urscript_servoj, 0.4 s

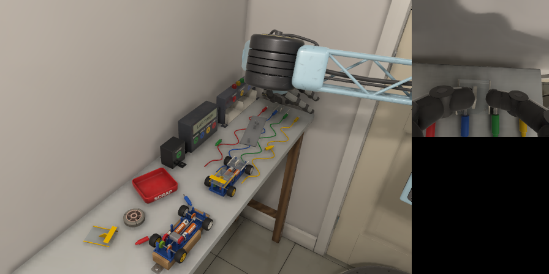R joints -34 86 -71 96 62 49 123, 713 -258 39, -10 -50 -86, -98 -11 18, 12, tips 0 -19 158, 30 124 157, 0 17 160, -30 125 157. Torso joints 549. Camera 141 865 730, 54 -61 -58, -74 -67 1
servoj([-0.5863, 1.4982, -1.2318, 1.6822, 1.0810, 0.8524, 2.1459])
rq_move(234)
set_thumb([0.000, -0.019, 0.158])
set_index([0.030, 0.124, 0.157])
set_middle([0.000, 0.017, 0.160])
set_ring([-0.030, 0.125, 0.157])
set_torso([0.549])

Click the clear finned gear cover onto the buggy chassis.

servoj([-0.5797, 1.5129, -1.2142, 1.6749, 1.0923, 0.8334, 2.1478])
set_ring([-0.030, 0.124, 0.157])
